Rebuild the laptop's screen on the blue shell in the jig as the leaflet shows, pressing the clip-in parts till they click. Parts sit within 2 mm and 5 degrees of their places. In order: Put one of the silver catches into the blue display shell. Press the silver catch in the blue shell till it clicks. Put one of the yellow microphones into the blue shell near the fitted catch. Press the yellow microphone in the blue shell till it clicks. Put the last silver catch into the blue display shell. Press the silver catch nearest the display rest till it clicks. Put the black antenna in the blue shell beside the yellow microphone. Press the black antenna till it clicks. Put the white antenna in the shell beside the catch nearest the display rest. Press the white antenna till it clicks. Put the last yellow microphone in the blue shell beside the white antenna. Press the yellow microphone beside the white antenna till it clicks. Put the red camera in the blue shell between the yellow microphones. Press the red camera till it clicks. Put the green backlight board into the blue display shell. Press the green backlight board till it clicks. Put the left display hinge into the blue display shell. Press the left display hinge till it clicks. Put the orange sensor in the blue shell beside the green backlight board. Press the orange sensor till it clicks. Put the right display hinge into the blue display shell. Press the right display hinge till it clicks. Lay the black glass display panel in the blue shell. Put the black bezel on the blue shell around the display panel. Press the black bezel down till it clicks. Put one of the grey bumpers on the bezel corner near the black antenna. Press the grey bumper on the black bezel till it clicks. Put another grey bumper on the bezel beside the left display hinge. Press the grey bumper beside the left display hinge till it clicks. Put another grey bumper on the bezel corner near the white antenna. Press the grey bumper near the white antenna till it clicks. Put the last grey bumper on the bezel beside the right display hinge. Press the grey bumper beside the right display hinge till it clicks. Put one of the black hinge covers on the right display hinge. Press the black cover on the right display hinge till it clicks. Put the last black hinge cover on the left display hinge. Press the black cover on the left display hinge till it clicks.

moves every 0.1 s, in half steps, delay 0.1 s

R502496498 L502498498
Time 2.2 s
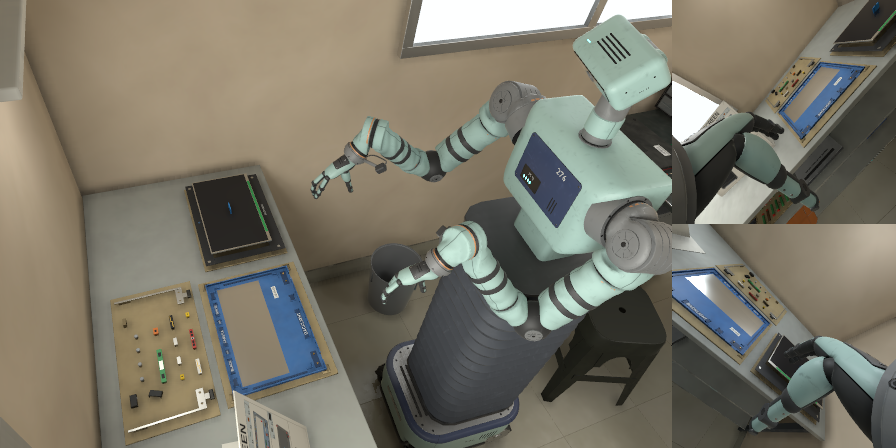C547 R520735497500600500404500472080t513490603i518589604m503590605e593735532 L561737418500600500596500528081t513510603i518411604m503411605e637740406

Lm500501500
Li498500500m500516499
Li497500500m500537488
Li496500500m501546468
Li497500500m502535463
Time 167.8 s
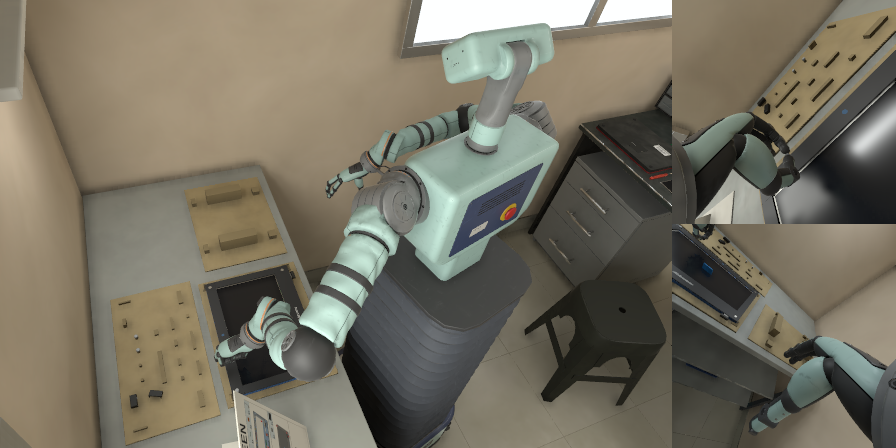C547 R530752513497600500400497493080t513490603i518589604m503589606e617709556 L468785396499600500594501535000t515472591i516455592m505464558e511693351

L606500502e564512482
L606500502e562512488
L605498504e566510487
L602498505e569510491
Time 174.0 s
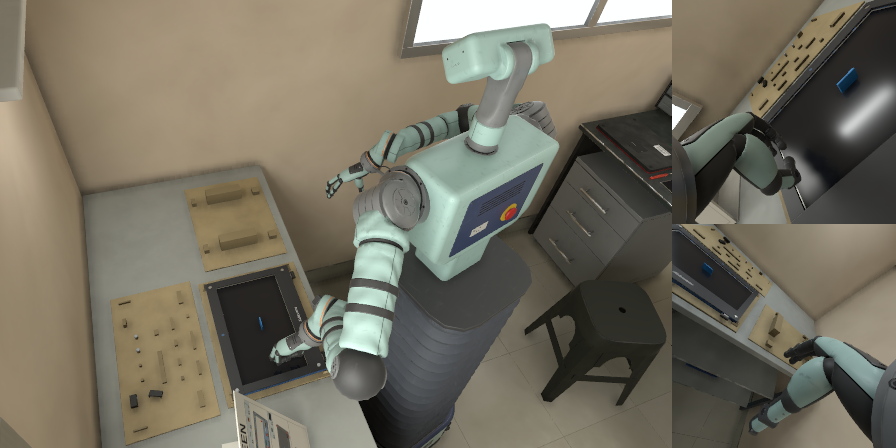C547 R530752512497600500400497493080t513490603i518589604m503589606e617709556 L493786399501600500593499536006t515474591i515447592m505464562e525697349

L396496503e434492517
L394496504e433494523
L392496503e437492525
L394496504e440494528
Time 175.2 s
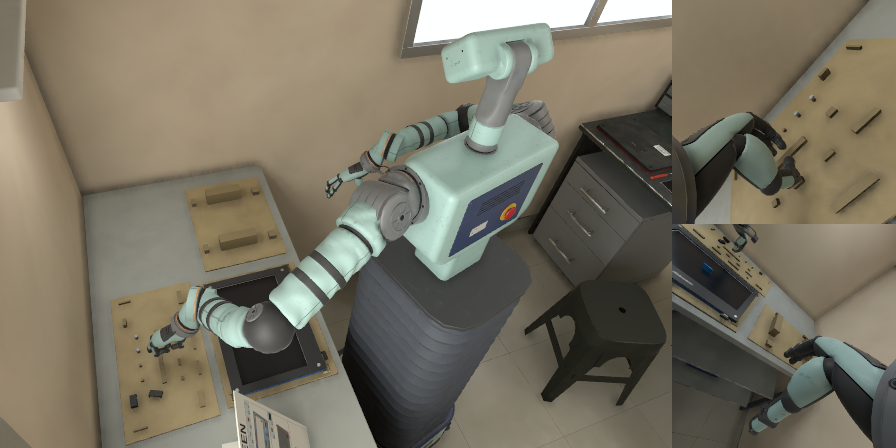C547 R530752513497600500400497493080t513490603i518589604m503589606e617709556 L417786401501600500593499536006t515474591i515447591m505464562e485698372

L431500503
L458506501
L480510500
L494506499
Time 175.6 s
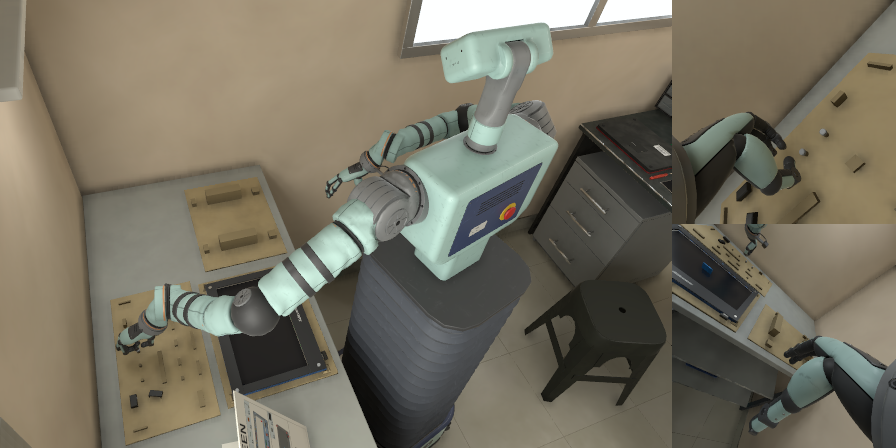C547 R530752513497600500400497493080t513490603i518589604m503589606e617709556 L404787401501600500593499536006t515474591i515447591m505464562e481702379

hold
hold
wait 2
L504496500
L507496499
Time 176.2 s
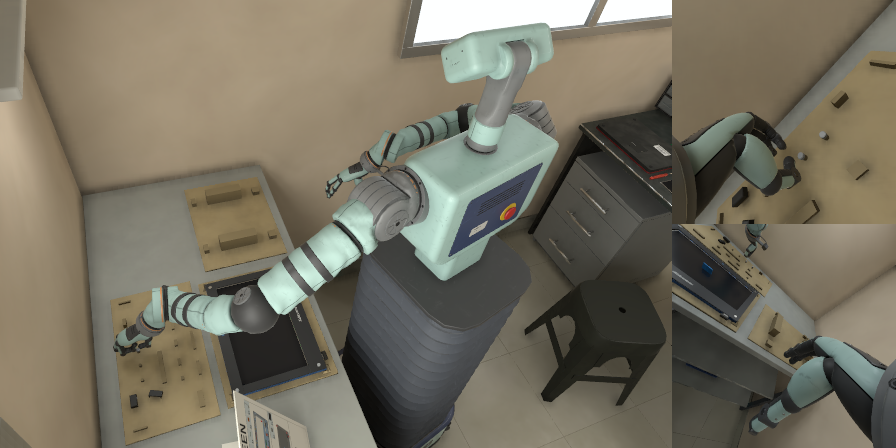C547 R530752513497600500400497493080t513490603i518589604m503589606e617709556 L403788401500600500593500536006t515474591i515447591m505464562e481703381

hold
hold
hold
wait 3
L499504508
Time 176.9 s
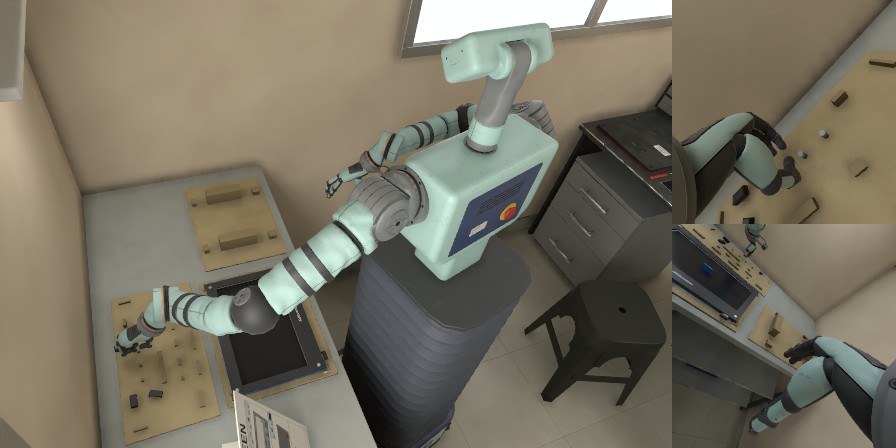C547 R530752513497600500400497493080t513490603i518589604m503589606e617709556 L404788401500600500593500536006t515474591i515447591m505464562e481703381

L495512515
L497516512
L500514504t500498500i500502500
L502508501t500496500i501505500
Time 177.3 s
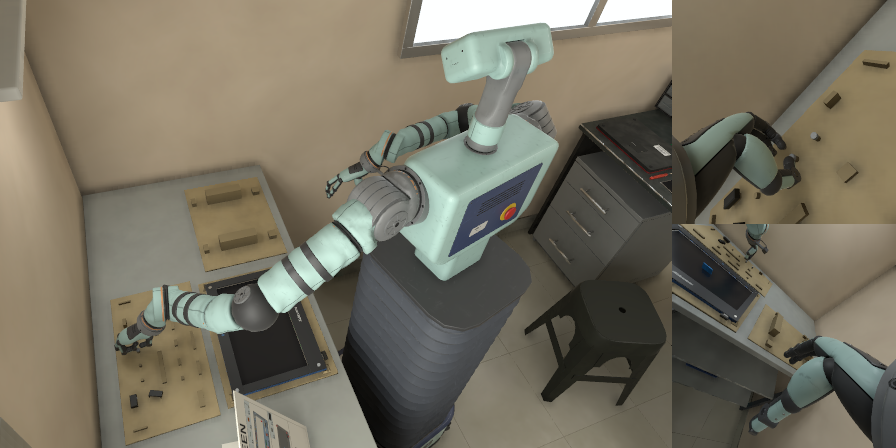C547 R530752513497600500400497493080t513490603i518589604m503589606e617709556 L403791403501600500593499536006t515474591i515447591m505464562e480706384

hold
L503498499t500497500i501505500
Lt500497500i500505500
Lt500497500i500505500
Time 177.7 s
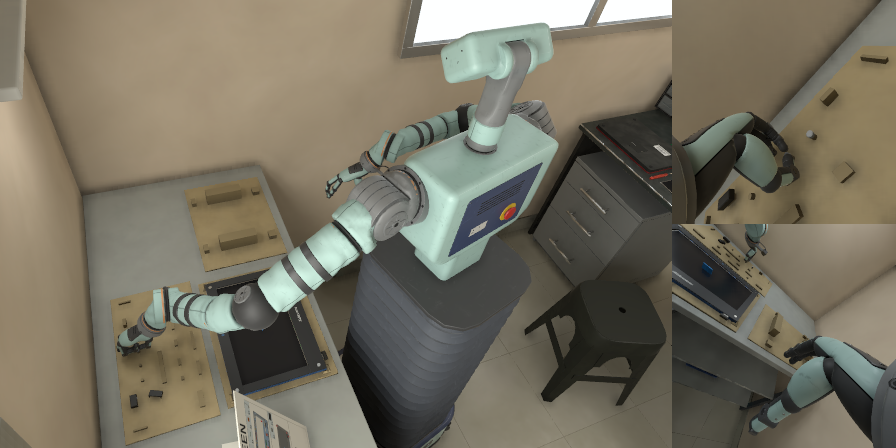C547 R530752513497600500400497493080t513490603i518589604m503589606e617709556 L402792404500600500593500536000t515470591i516452592m505464562e481707385

Lt500500499i500501499
Lt500499498i500502498m500500498
Lt501496498i501503498m500500497
hold
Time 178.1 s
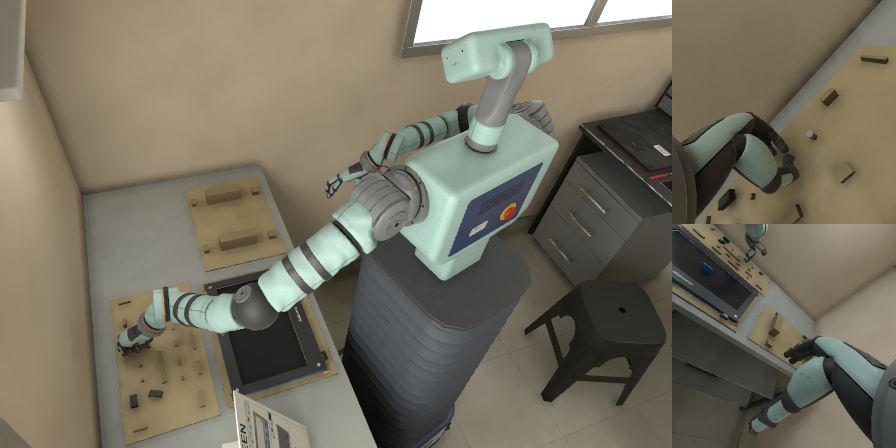C547 R530752513497600500400497493080t513490603i518589604m503589606e617709556 L402792404500600500593500536000t514471591i515453592m506464561e480707385

Lt501496499m500500497
L504496500i500504499
L504482500
L507470505
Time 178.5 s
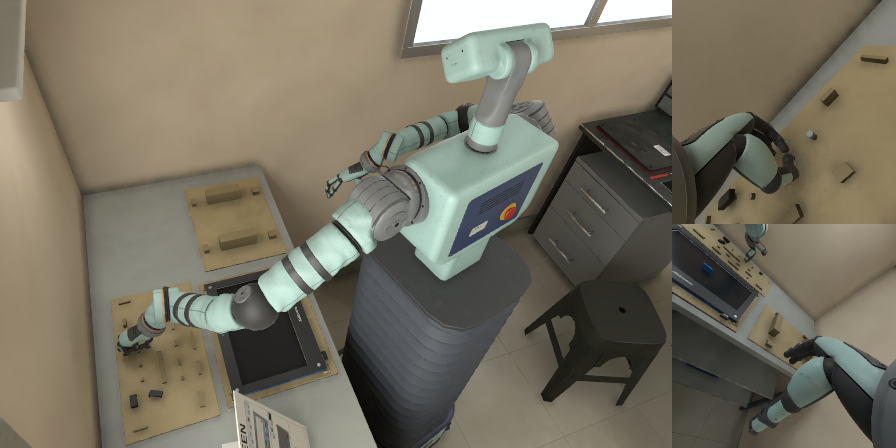C547 R530752513497600500400497493080t513490603i518589604m503589606e617709556 L403792404500600500593500536000t515470591i515454592m506464558e481706384

L521466527
L541468552e502482481
L555480569
L560492578
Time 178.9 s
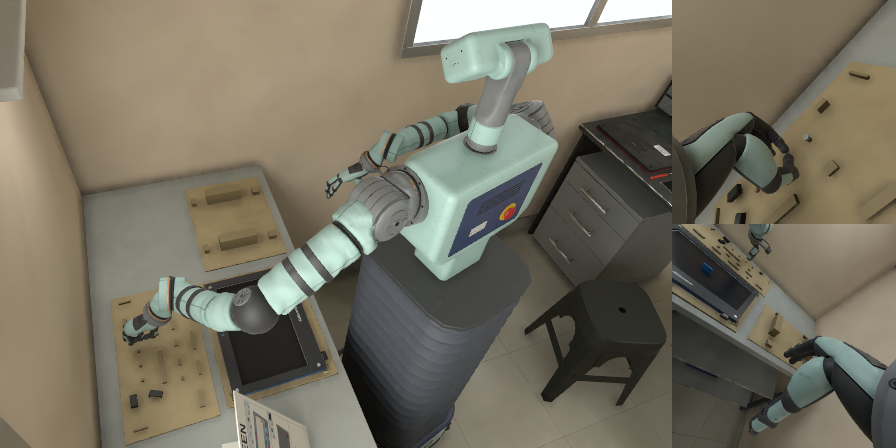C547 R530752513497600500400497493080t513490603i518589604m503589606e617709556 L407786410500600500593500536000t515470591i515454592m506464558e481703381

L562496583
L562496583
L563496582
L564496580e506532527
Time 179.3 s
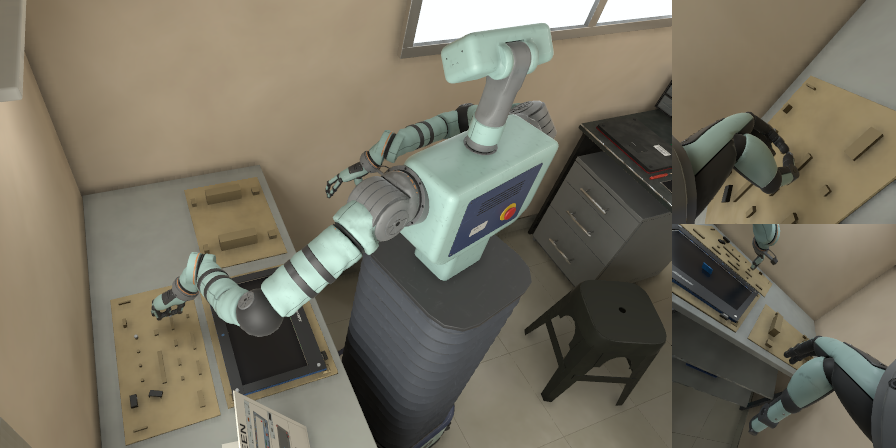C547 R530752513497600500400497493080t513490603i518589604m503589606e617709556 L420785427500600500593500536000t515470591i515454592m506464558e483708383

L560496578e505532533
L557498575e508536536
L550500565
L539502552
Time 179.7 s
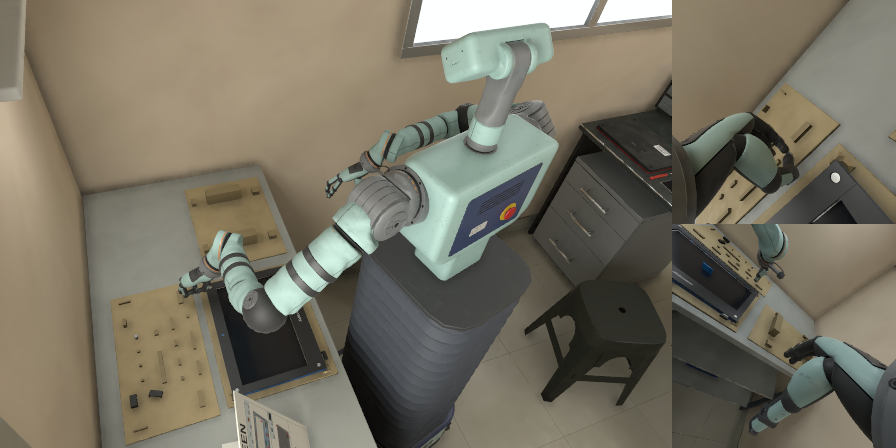C547 R530752513497600500400497493080t513490603i518589604m503589606e617709556 L433786445500600500593500536000t515470591i515454592m506464558e485716389

L526508531
L513512514
L507508505
hold
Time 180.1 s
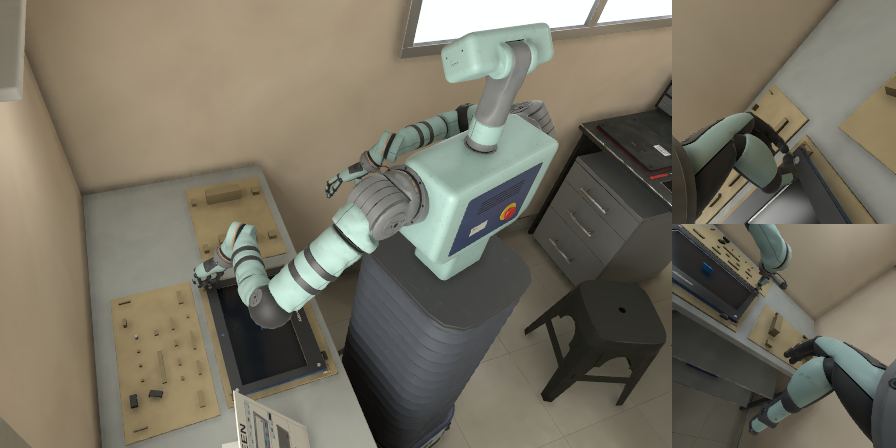C547 R530752513497600500400497493080t513490603i518589604m503589606e617709556 L438788453500600500593500536000t515470591i515454592m506464558e487721394

hold
hold
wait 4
L503500497
L502504494
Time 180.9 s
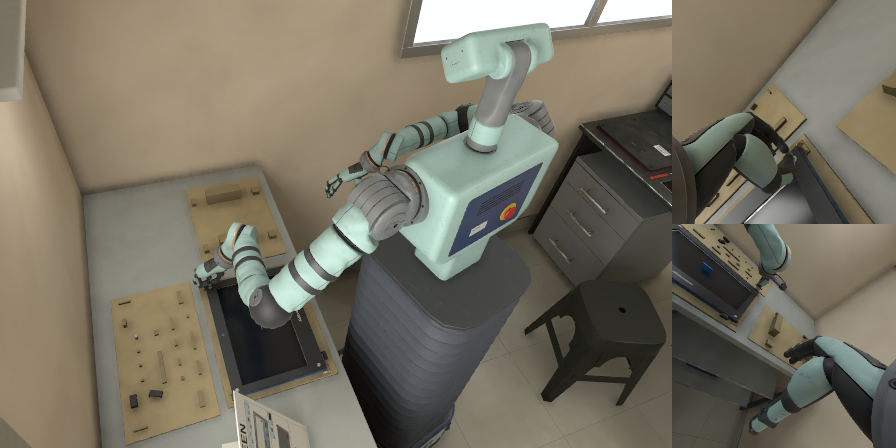C547 R530752513497600500400497493080t513490603i518589604m503589606e617709556 L439788453500600500593500536000t515470591i515454592m506464558e487721395

L502506494
L503506497t500498499i501503498
Lt500499499i500501499
L502500501t500501500i500499500
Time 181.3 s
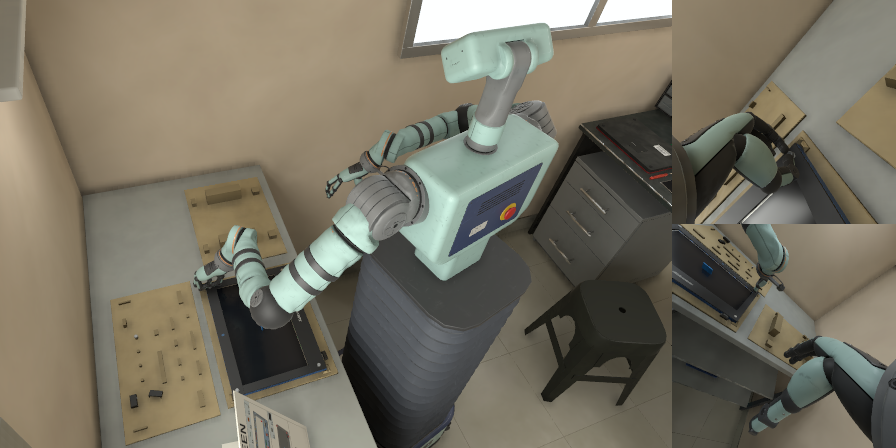C547 R530752513497600500400497493080t513490603i518589604m503589606e617709556 L439790452500600500593500536000t515470591i516454592m506464558e487721395

Lt500502500i500498500
Lt500502500i499497500
Lt500503500i499497500
Lt500503500i499494500m500500502
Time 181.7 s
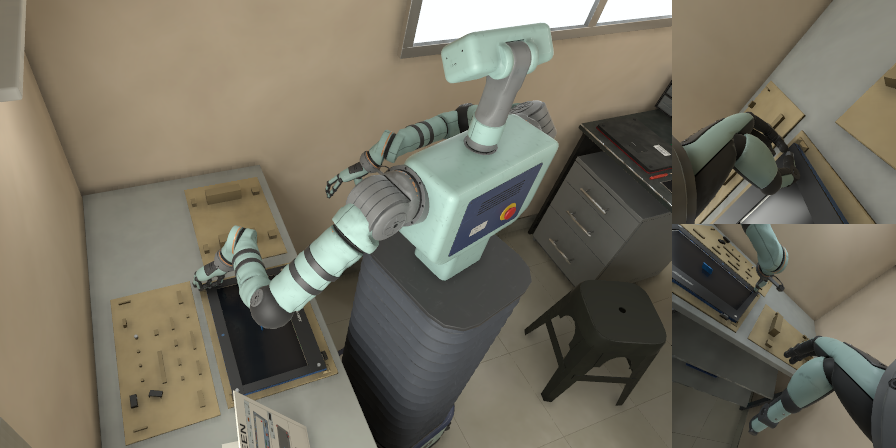C547 R530752513497600500400497493080t513490603i518589604m503589606e617709556 L439791452500600500593500536002t515472591i515452592m506464558e487722395

Lt500501500i499496500m500501503
Lm500500504
L503490499
L502480501t500500499
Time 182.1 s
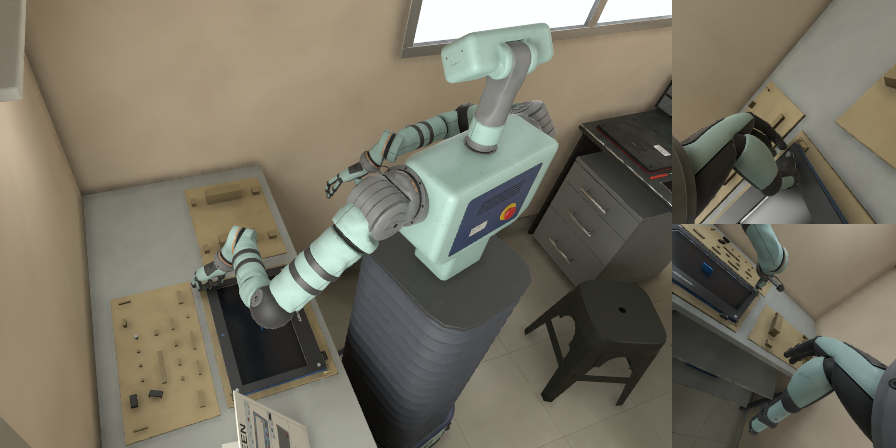C547 R530752513497600500400497493080t513490603i518589604m503589606e617709556 L439791452500600500593500536006t515474591i515447592m506464561e487722395

L494482499
L485492495
L486502496
L496508500
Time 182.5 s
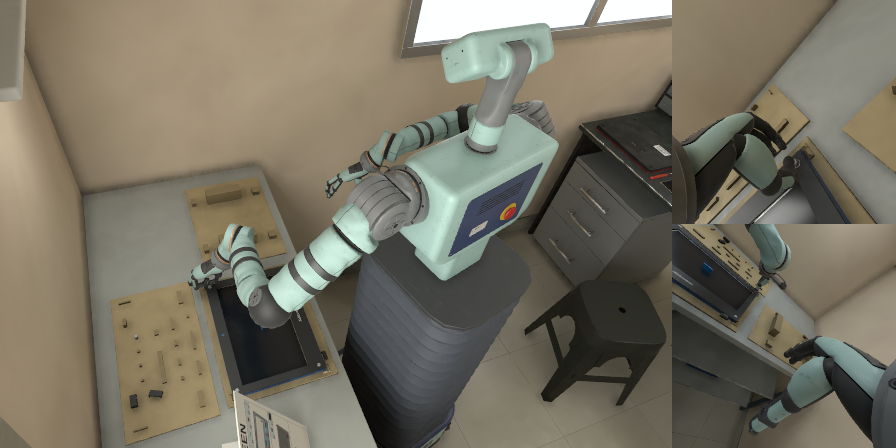C547 R530752513497600500400497493080t513490603i518589604m503589606e617709556 L436789452500600500593500536006t514474590i515447592m506464562e486721394

L502510501
L503510499
L503510499
L503510499
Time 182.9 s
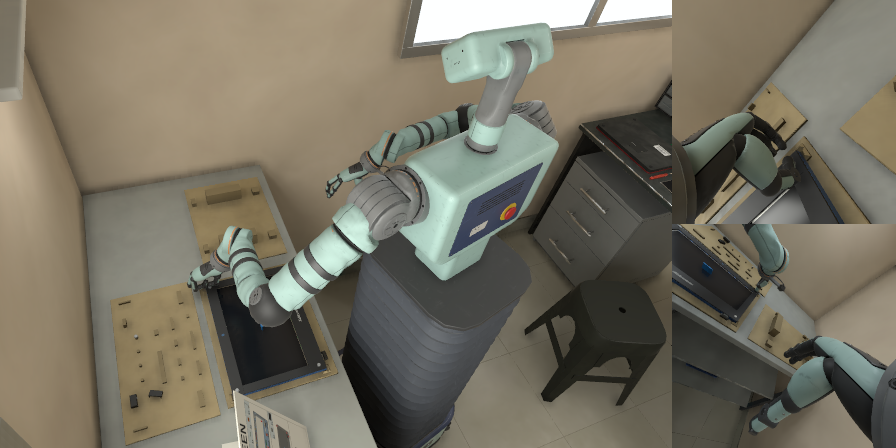C547 R530752513497600500400497493080t513490603i518589604m503589606e617709556 L436791452500600500593500536005t514474589i515447592m506464562e486721395

L501510498t500501502
Lt501501503
Lt501501504
hold
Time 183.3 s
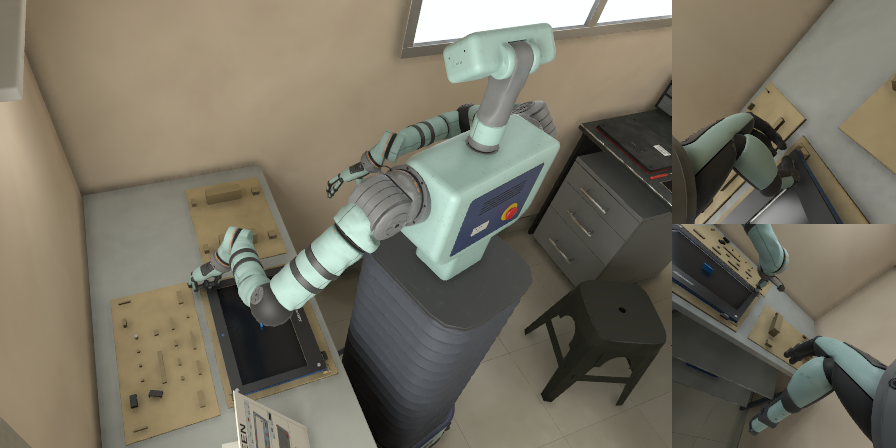C547 R531752513497600500400497493080t513490603i518589604m503589606e617709556 L436791452500600500593500536005t514473588i515447592m506464562e486721396

Lt501502504
L501498498t501502504
L500482496t501502505e493490491
L482472477t501503504
